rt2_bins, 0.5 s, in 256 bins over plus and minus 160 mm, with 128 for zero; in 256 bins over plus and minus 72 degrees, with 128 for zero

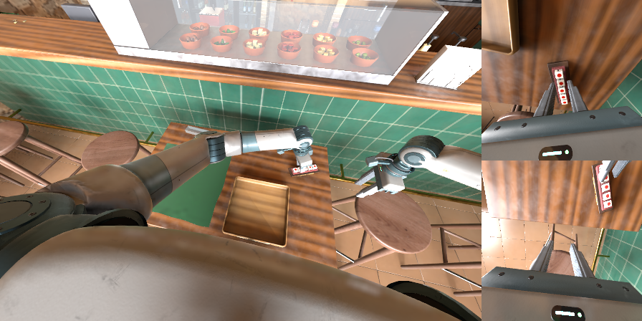R 475 -400 931, 0 0 -100, 100 -3 0, 44. L 591 -192 832, 12 -29 -95, 92 39 0, 31. Base. Camera 123 12 1543, 52 12 -85, 23 -97 0

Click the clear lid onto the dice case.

0 128 128 128 128 128 128 168 146 210 140 134 139 171 128 128 128 128
